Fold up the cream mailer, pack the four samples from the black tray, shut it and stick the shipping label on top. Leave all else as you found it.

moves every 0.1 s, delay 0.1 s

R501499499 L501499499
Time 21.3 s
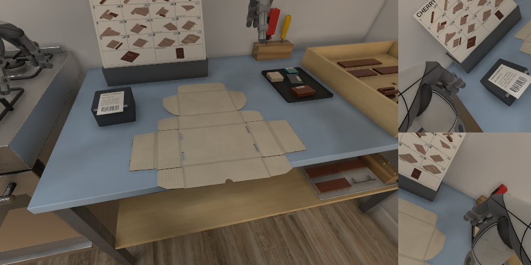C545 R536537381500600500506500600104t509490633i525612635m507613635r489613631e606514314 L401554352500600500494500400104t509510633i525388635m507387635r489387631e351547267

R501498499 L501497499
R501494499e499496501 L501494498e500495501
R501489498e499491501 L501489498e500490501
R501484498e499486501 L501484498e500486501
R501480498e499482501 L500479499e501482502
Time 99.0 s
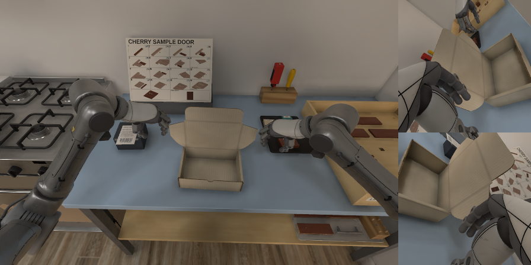C545 R570629366506598517418495557045t514521634i525581635m507583635r489581631e630607272 L461610365501597525408510463046t514480634i525419635m506417635r489418631e398619292

R523487503489511505500 L466449518491483491500e493473524
R513492501494506503500 L471458515493486492500
R504497500498502501500 L478468511495489494500e490478513
L487482506497494497500e490484506
R499499499500500499500 Le495493502
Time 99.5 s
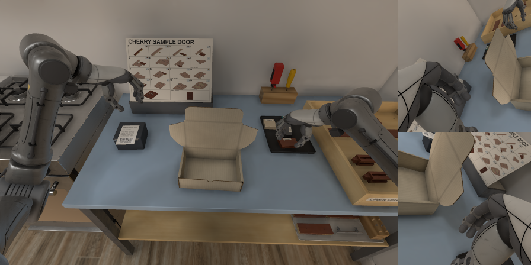C545 R580623367499600500429499570044t514521634i525581635m507581635r489581631e633601274 L445586374512599511425517437045t514480634i525419635m506419635r489418631e392605302

hold
hold
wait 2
L500499498
hold
hold
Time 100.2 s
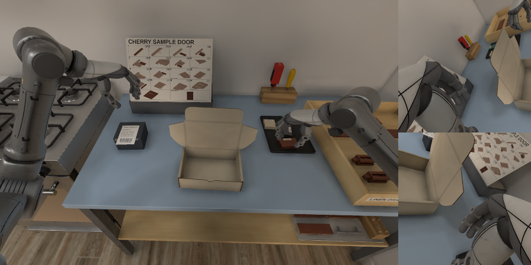C545 R580623367500600500429500570044t514521634i525581635m507581635r489581631e633601275 L444585374512599511425517436045t514480634i525419635m506419635r489418631e392605302

hold
B503495500
B509484500
L502500500500499500500 B517471501
B524461501
B528453500
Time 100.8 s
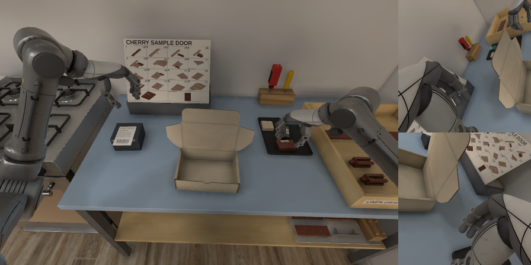C544 R581623367501600500429500570044t514521634i525581635m507581635r489581631e635601276 L445586374513598511425517436045t514480634i525419635m506419635r489418631e395605304

B530449500
L499498497 B529450500
B526455500
B521463500
B515475500
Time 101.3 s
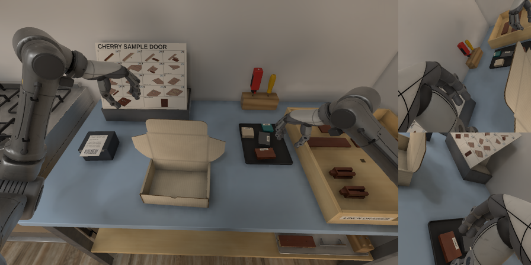C545 R580624367500600500429500570044t514521634i525581635m507581635r489581631e632601274 L444585374512599511425516436045t514480634i525419635m506419635r489418631e391605302

B507488500
hold
R496497497
hold
R502501500
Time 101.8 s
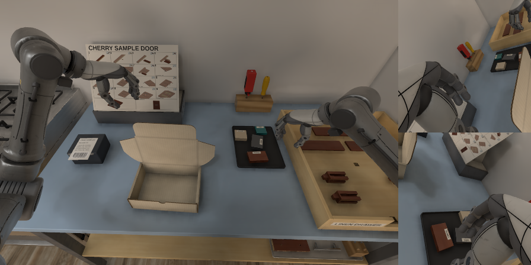C544 R580623367500600500429500570044t514521634i525581635m507581635r489581631e633601275 L444585374513599511425517436045t514480634i525419635m506419635r489418631e392605302

hold
hold
hold
hold
hold
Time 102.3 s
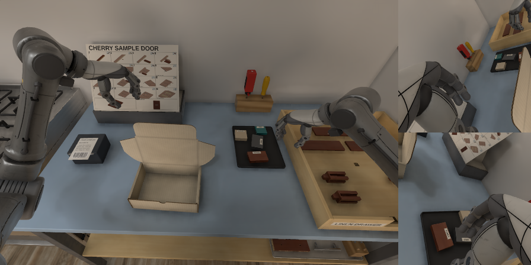C545 R580623367500600500429500570044t514521634i525581635m507581635r489581631e632601274 L444585374512599511425517436045t514480634i525419635m506419635r489418631e392605302

R493504509500506499500t500499500i500501500m500501500r500501500
R485510521501512499500t499496500i500504500m500504500r500504500
R477515532501517498500t499493500i500508500m500508500r500508500
R472518538501521497500t499491499i500509500m500510500r500509500
R469518541502523497500m500507500
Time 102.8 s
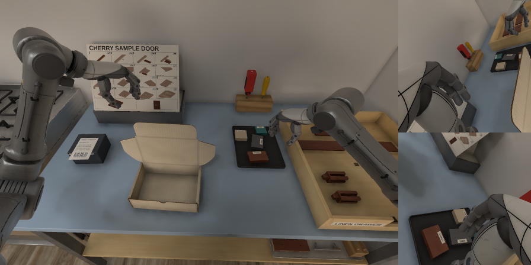C545 R573628377502600500444501583054t513516634i525586636m507586635r489587631e622606284 L444585374512599511425517436045t514480634i525419635m506419635r489418631e392605302

R469519541502523497500t499496500
R470519541502523496500
R470519541503523496500
R470519542503523496500
R471519540503522497500
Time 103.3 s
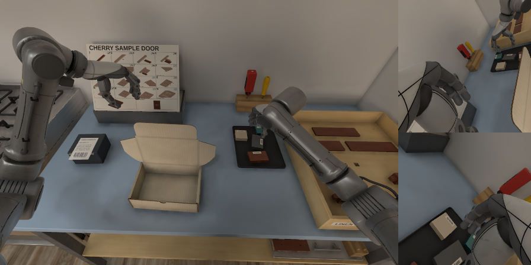C545 R558639399507600499483502598065t512510634i525591635m507591635r489591631e596611300 L444585374512599511425517436045t514480634i525419635m506419635r489418631e392605302

R476515531502518497500
R484509521502513498500
R492504510
R498501502502502499500
hold
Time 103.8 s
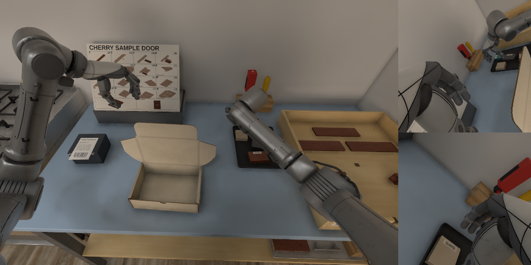C545 R549645411510599499506501600064t512510634i525591635m507591635r489591631e581609307 L445586373512599511425517436045t514480634i525419635m506419635r489418631e393605302

hold
hold
hold
R501499500
R502499500
hold
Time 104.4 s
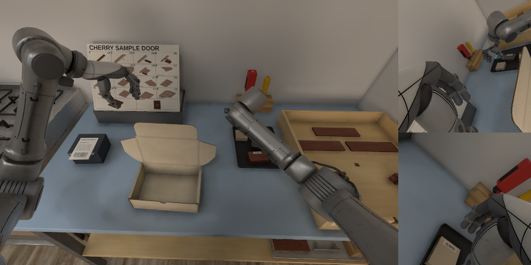C545 R549645412511599500507499600064t512510634i525591635m507591635r489591631e581609308 L444586374512599511425517436045t514480634i525419635m506419635r489418631e392605302

hold
hold
R500510499t499497500i500504500m500504500r500504500
R499521499t499496500
R498530500i500504500r500504500
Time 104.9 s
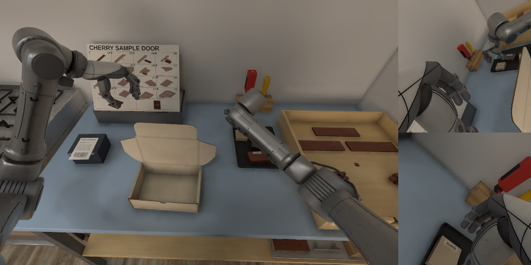C545 R549649412511599500507500600070t512508634i525594636m507594635r489594631e580610307 L444585374512599511425517436045t514480634i525419635m506419635r489418631e392605302

R499532500
R500526499
R500516498
R500507498
hold
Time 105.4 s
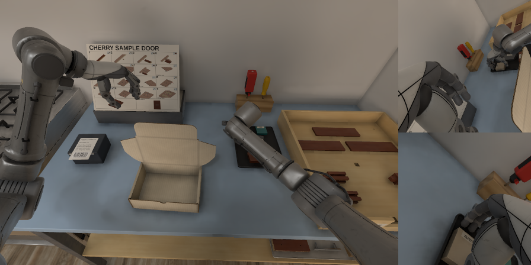C545 R548661412511599500507500600072t511507634i525595636m507595635r489596631e577613305 L444585374512599511425517436045t514480634i525419635m506419635r489418631e392605302

R501499499
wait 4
R501498498
hold
hold
R501499499
hold
Rt500502500i500497500m500496500r500497500
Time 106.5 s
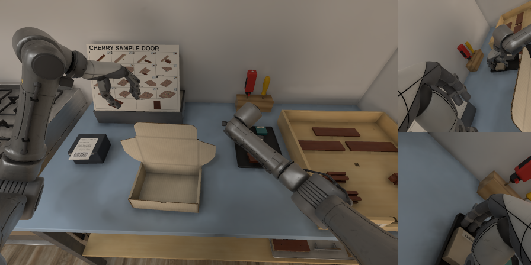C545 R549661412511599500507499600072t511507634i525595636m507595635r489596631e577613305 L444585374512599511425517436045t514480634i525419635m506419635r489418631e392605302

Rt501503500i500495500m500495500r500495500
Rm500495500r500495500
Rt501503500i500495500m500495500r500495500
Rt501503500i500495500m500495500r500495500
Rt501503500i500495500m500495500r500495500
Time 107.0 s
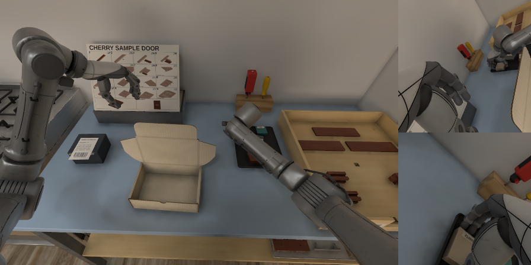C545 R549661412511599500507499600061t512511634i525588636m507588635r489589631e577613305 L444585374512599511425517436045t514480634i525419635m506419635r489418631e392605302

Rt501504500i500495500m500495500r500495500
Rt501504500i500495500m500495500r500495500
Rt501504500i500495500m500495500r500495500
Rt500499500i500495500m500499500r500495500
Rt500503500i500499500r500495500
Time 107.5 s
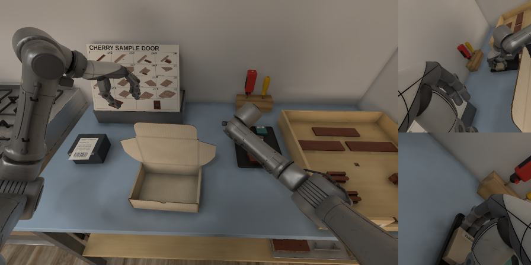C545 R549661412511599500507499600053t512513634i525582636m507582635r489582631e577613305 L444585374512599511425517436045t514480634i525419635m506419635r489418631e392605302

Rt501511499i500496499m500498499r500499500
Rt501519498i499494499m500496499r500498500
Rt501520497i499492498
R501494499t501520497i499490498m500494499r500497499
R501485499t501519497
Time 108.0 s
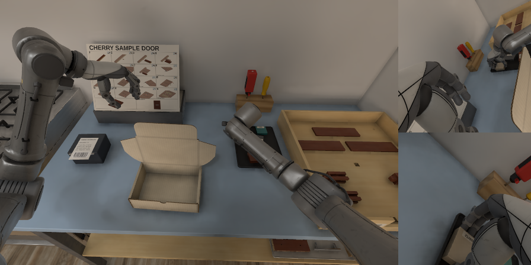C545 R549661412511599500507500600050t513515634i524582635m507582635r489582632e577613305 L444585374512599511425517436045t514480634i525419635m506419635r489418631e392605302

R500473491500497501500t501519498
R497463477500492500500t501519498
R496464460500487500500t501519497e531507484
R494474446499483500500t501519497e536512475
R493483438499480500500t501519497e536514470
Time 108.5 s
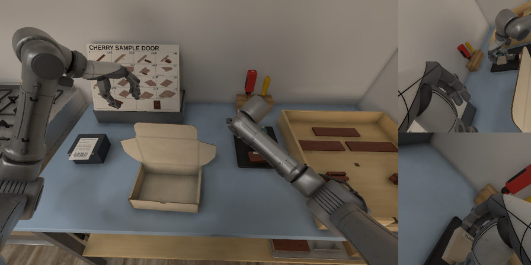C545 R547646400511599502493499600050t513515634i525581635m507582635r489582631e586615301 L445586373513599511425517436045t514480634i525419635m506419635r489418631e392605302

R492485436499479500500t501519497e534512469
R493486436499479500500t501519497e532508470
R492488435498479500500t501519497e530505470
R492489435498479500500t501519497e529502471
R492490435498479500500t501519497
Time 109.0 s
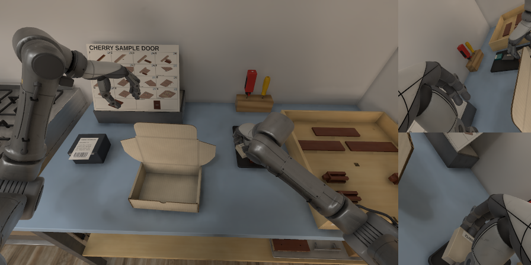C545 R542639364510599506454499589050t513515634i525581635m507582635r489582631e607621281 L444586374513599511425517436045t514480634i525419635m506419635r489418631e392605302

R489491436499478500500t501519497
R483492438499476500500t501519497
R471493450498475500500t501519497
R454495470498474500500t501519497
R441498489499475500500t501519497
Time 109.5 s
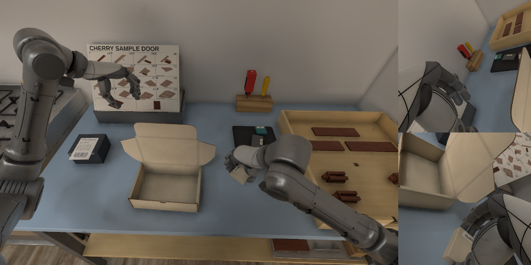C544 R532636339507599509424500565050t513515634i525581635m507582635r489582631e615621273 L444585374512599511425517436045t514480634i525419635m506419635r489418631e392605303

R436500501499477501500t501519497
R435500507499480501500t500519497
R436499508500481501500t500519497
R436499508500483501500t500519497
R436501509500486501500t500519497e448494531
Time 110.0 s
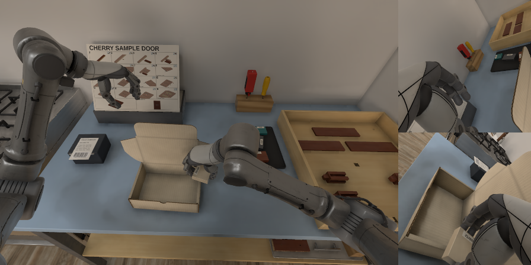C545 R496636340504599510404501528050t513515634i525581635m507582635r489582631e592617296 L445586374512599511425517436045t514480634i525419635m506419635r489418631e392605302

R435502510500488501500t500519497
R436502510501489501500t500519497i500490499
R443501508501490501500t500519497e456483524
R456500506501492501500t500519497e469478523
R473499504t500519497e482484515
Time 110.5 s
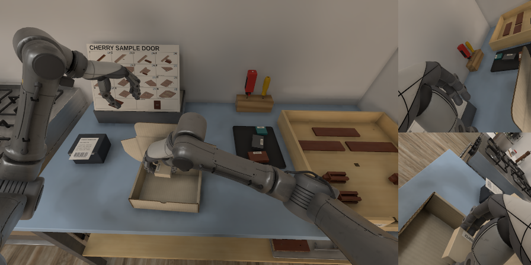C545 R468638345502599510401501511050t513515634i525581636m507582635r489582631e571612307 L445586374512599511425517436045t514480634i525419635m506419635r489418631e393605302

R489499501501498501500t500519497
Rt500519497
R500498499500500501500t500519497
Rt500519497
R500505499t500519497
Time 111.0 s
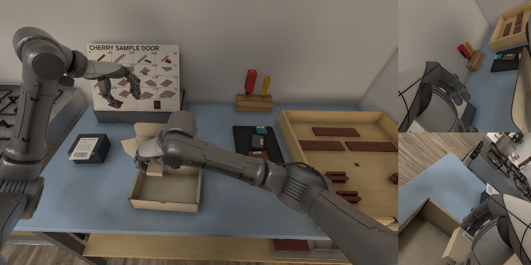C545 R462638346501599510400500508050t513515634i525581636m507582635r489582631e566608311 L445585374512599511425517436045t514480634i525419635m506419635r489418631e393605302

R501515499t500519497
R501525499t500519497
R501532498t500519497
R501536498t500519497
R501536499t500519497
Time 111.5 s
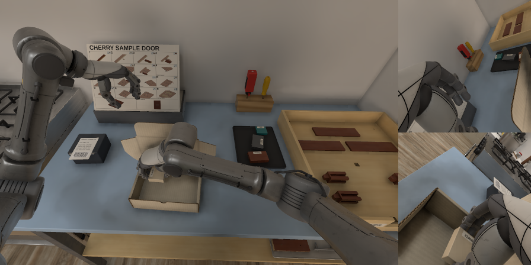C545 R462650346501599510400500508050t513515634i525581636m507582635r489582631e566612307 L445585374512599511425517436045t514480634i525419635m506419635r489418631e393605302

R501530499t500519497
R501518499t500519497
R501508499t500519497
R501502499t500519497
Rt500519497r500498500
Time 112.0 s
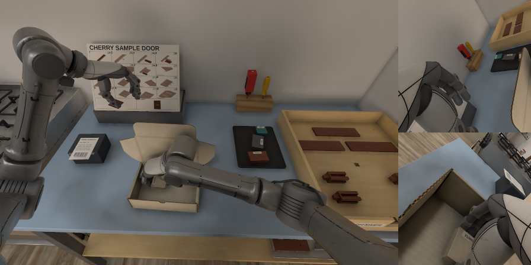C545 R462661346501599510400500508050t513515634i525581636m507582635r489581631e566617303 L445585374512599511425517436045t514480634i525419635m506419635r489418631e393605302

Rt500519497
Rt500519497
R501499499t500510499i499495499m500497499r500499500
R501498499t500499500i500499500m500499500r500499500
R501496499i500501500m500501500r500501500
R501494499
R501489499t500501500i500501500m500502500r500502500
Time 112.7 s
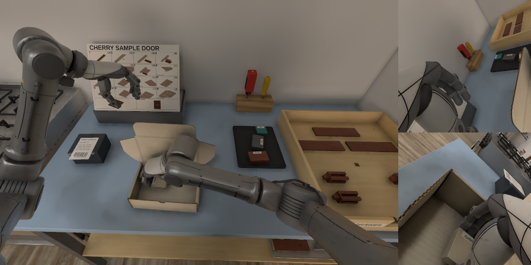C545 R462660346501599510400500508054t512513634i525582636m507583635r489582631e566617303 L445585374513599511425517436045t514480634i525419635m506419635r489418631e393605302

R501482499t500499500i500502500r500502500
R506473498t499496500i500505500m500505500r500505500
R515463495t500497500i500507500m500506500r500507500
R526457492500501500500t500499500
R537456489500502500500t500501500
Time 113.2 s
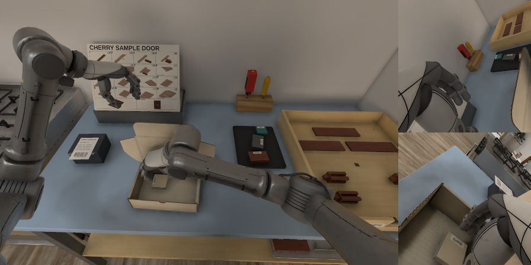C545 R468645344501599511400500509062t512510634i525589636m507589635r489590631e573612307 L445586374513599511425517436045t514480634i525419635m506419635r489418631e393605302

R548466487500505500500
R558482485499508500500t500501500
R565493483499510500500
R567496484499512499500
R567496486499515499500
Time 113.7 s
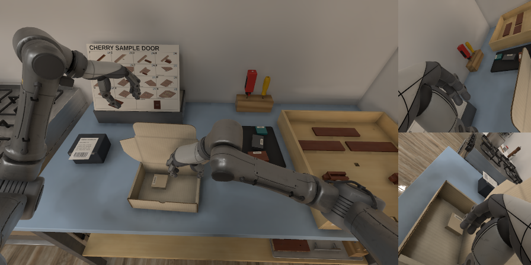C545 R495635338501599511402499521062t512512634i525590636m507589635r489590631e593612301 L445585374513599511425517436045t514480634i525419635m506419635r489418631e392605302

R568495488499517499500e549502461
R568494491499519499500
R567494497500521499500
R562495512500522499500
R553496532500522499500
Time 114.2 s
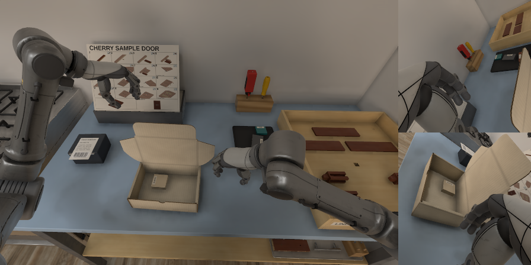C544 R530632335505599510415499552062t512512634i525590636m507589635r489590631e619613280 L444585374513599511425517436045t514480634i525419635m506419635r489418631e392605302

R544496548500522499500
R537497556500521499500
R533498560500520500500
R531499560500520500500
R532502560501520500500
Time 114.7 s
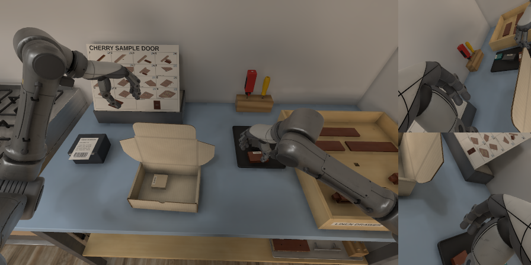C545 R552631365508600505443500582062t512512634i525590636m507589635r489590631e622607283 L444586374512599511425517436045t514480634i525419635m506419635r489418631e392605302

R532505560501520500500
R532508559501520501500
R531510559501520501500
R532512559501520501500
R531513559501520501500
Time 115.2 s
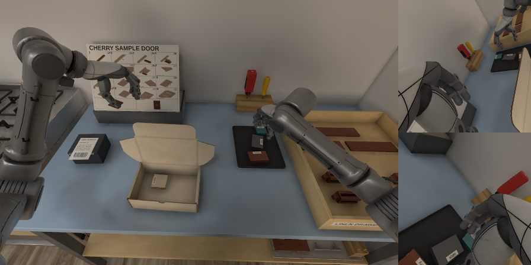C545 R567635394507600501473501596062t512512634i525590636m507589635r489590631e614605293 L444585374512599511425517436045t514480634i525419635m506419635r489418631e392605302

R528511551501518501500
R521508538501513501500
R513505523502508500500
hold
hold
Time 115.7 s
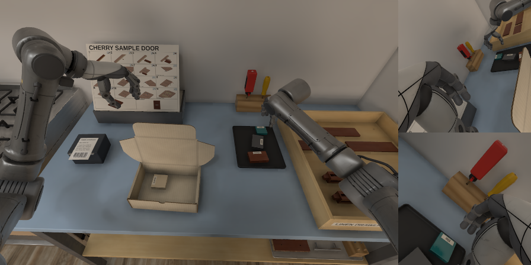C545 R578640414505600499496501600062t512512634i525590636m507589635r489590631e602600305 L444586373512599511425517436045t514480634i525419635m506419635r489418631e392605302

R501499499
hold
R500504501500501500500t500497500i500503500m500503500r500503500
R499512503
R499520506500501500500
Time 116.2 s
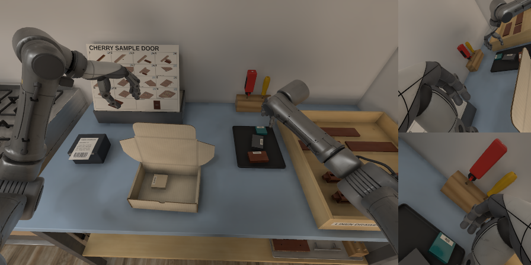C545 R577641415505600500497500600064t512510634i525591636m507591635r489592631e602601305 L444585374512599511425517436045t514480634i525419635m506419635r489418631e392605302

R499525508500501500500
R498527507500502500500
R499528506
R499525503
R500518501
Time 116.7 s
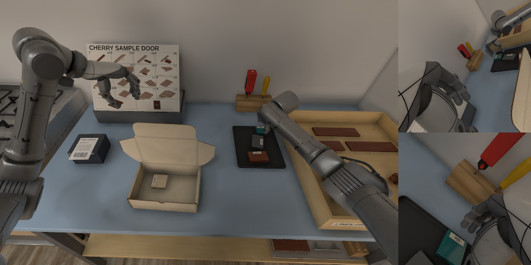C545 R577655419505600499499501600067t512509634i525593636m507592635r489593631e594603307 L444585373512599511425517436045t514480634i525419635m506419635r489418631e392605302

R501511496
R500505490
R500503488
R501502489
R501503492m499500500
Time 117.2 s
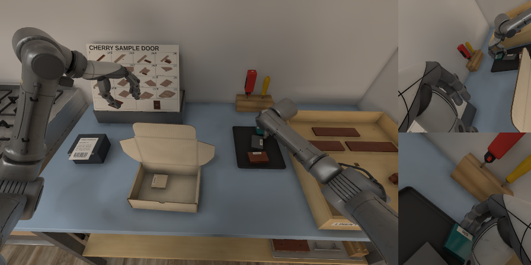C545 R577660416505600500499500600069t512509634i525594635m507594635r489593631e594607304 L444585373512599511425517436045t514480634i525419635m506419635r489418631e392605302

hold
Ri499498500
Rm500498500
hold
R501502497t500503500i500496500m501500500r500497500
Rt501504500i500495500m501500500r500495500
Rm500500501
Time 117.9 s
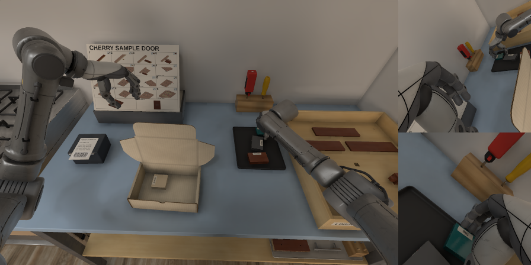C545 R577660416505600501499499600069t512509634i524594635m506594635r489593631e595607304 L444586374512599511425517436045t514480634i525419635m506419635r489418631e392605302

Rt501504500i500495500m499500500r500495500
Rt501504500i500499500r500495500
Rr500495500
Rt501504500r500495500
Rt501504500r500495500
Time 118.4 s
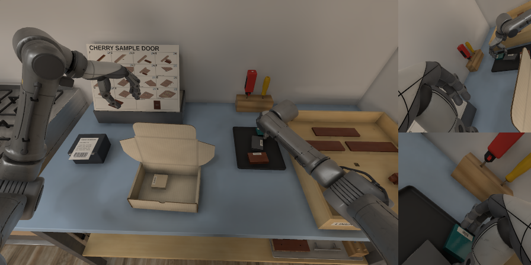C545 R577660416505600501499499600062t513515634i524593635m506595635r489584632e595608304 L444585374512599511425517436045t514480634i525419635m506419635r489418631e392605302

Rm501500500r500495500
Rt501503500r500495500
Rt501503500r500495500
Rt501503500r500494500
Rt500503500r500494500
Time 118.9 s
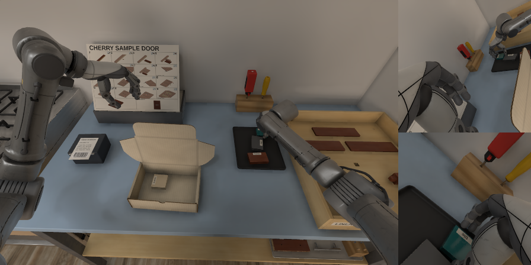C545 R577660416505600501499499600058t514520634i525593635m507595635r489578632e595608304 L444585374512599511425517436045t514480634i525419635m506419635r489418631e392605302

Rt500499500r500507500
Rt500506499i500495500m500498500r500513499
Rt501512498i500491500m500496500r500512499
Rt501516497i500489500m500494500
Rt500512497r500501500
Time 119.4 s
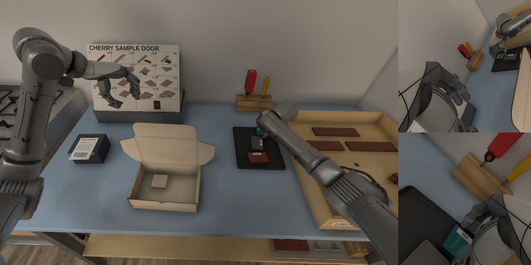C545 R577660416505600501499499600052t514525634i525592635m507594635r489586631e595607304 L444585374512599511425517436045t514480634i525419635m506419635r489418631e392605302

Rt500511497i499488499m500493499r500498500
Rt499504500i500491500m500495500
R500499499500500500500t499498501i500494500m500496500r500499500
Rt499500500m500497500r500499500
Rt500504499i500493499m500497499r500499500
Rt500502500i500495500m500498500
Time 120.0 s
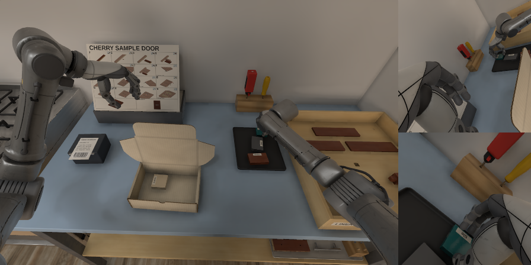C545 R577660416505600501500499600044t515529633i525588635m507590635r489586631e595607304 L444586374512599511425517436045t514480634i525419635m506419635r489418631e392605302

hold
R501500498t500503500i499494500r500499500
R501494498t500505499m500498499
R501485498t500505499i499493499
R495474488500496500500t500502500m500498500r500499500
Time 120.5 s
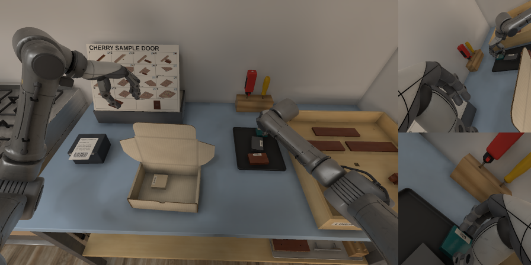C545 R577657416505600501500499600036t516532633i524582635m507587634r489585631e596607304 L444586374512599511425517436045t514480634i525419635m506419635r489418631e392605302

R486467473500491500500t499502500i500497500m500498501
R482473463500489500500t499494502i501499501m500499501r500498500
R487486474499492500500t500498501i501497500m500496500r500495500
Rt500500501i501496500m500495500
Ri500495500m500495500r500495500
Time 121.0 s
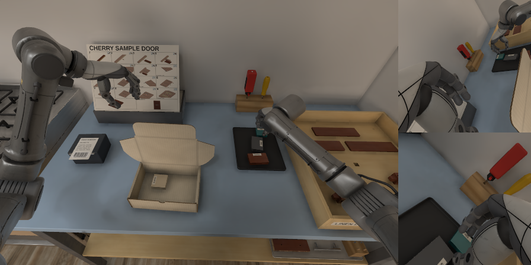C544 R571647405506600502487499599035t515530634i525579635m507584635r489581631e604609298 L444585374512599511425517436045t514480634i525419635m506419635r489418631e392605303

R500499500500500501500t500503500i500496500m500495500r500495500
Rt500503500i500495500m500495500r500495500
Ri500495500m500495500r500495500
Rt500503500i500496500m500495500r500495500
Rt500503500i500495500m500495500r500495500
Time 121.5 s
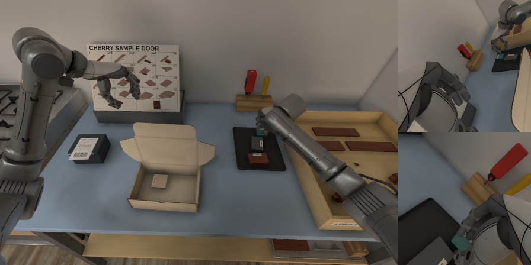C545 R571647404505600501487499599023t516534634i525572635m507576635r489574631e604609297 L444585374512599511425517436045t514480634i525419635m506419635r489418631e392605302

Rt501503500i500495500m500495500r500495500
Rt501503500i500495500m500495500r500495500
Rt501503500i500495500m500495500r500495500
Rt501503500i500495500m500495500r500495500
Rt501503500i500495500m500495500r500495500
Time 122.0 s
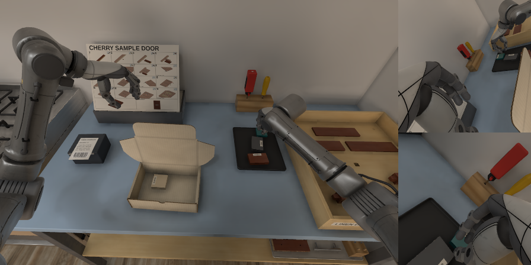C545 R571647404505600501487499599010t517539634i525564635m507567635r489565631e604609297 L444585374512599511425517436045t514480634i525419635m506419635r489418631e392605302

Rt501503500i500495500m500495500r500495500
Rt501503500i500495500m500495500r500495500
Rt501503500i500495500m500495500r500495500
Rt499497500i500502500m500499500r500502500
R501499500501495499500t499492500i500508500m500505500r500508500
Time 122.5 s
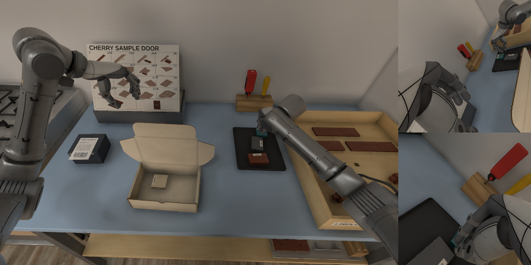C545 R571647404505600501487499599000t517543634i525557636m507560635r489558631e604609297 L444585374512599511425517436045t514480634i525419635m506419635r489418631e392605302

R502499502503488498500t498489500i500512500m500509500r500509500
R503499505505482497500t498489500i500513500m500511500r500510500
R503499506505478497500t498489500i500512500m500511500r500511500
R504499506506476497500t498489500i500511500m500511500r500511500
R504499506506476496500t498489500i500511500m500511500r500512500
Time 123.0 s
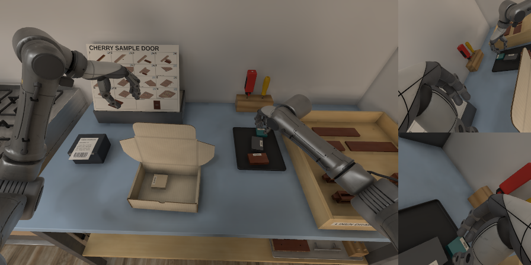C545 R572647407508599510459494591030t515528634i525574636m507574635r489573631e608606297 L444585374512599511425517436045t514480634i525419635m506419635r489418631e392605302

R504499507506476496500t498488500i500511500m500511500r500512500
R504499507506476497500t498488500i500511500m500511500r500512500
R504500506506476497500t498489500i500510500m500510500r500511500
R505499506505476496500
R505499506505476496500
